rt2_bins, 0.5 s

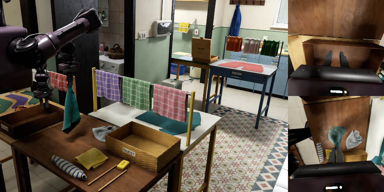R 415 5 381, 0 0 -100, 100 1 0, 2. L 414 306 153, 0 0 -100, -100 -1 0, 24. Base. Camera -465 -1200 839, 75 57 -34, 61 -79 3

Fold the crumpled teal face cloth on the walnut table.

0 128 128 128 128 128 128 255 128 128 128 128 128 128 200 128 128 128
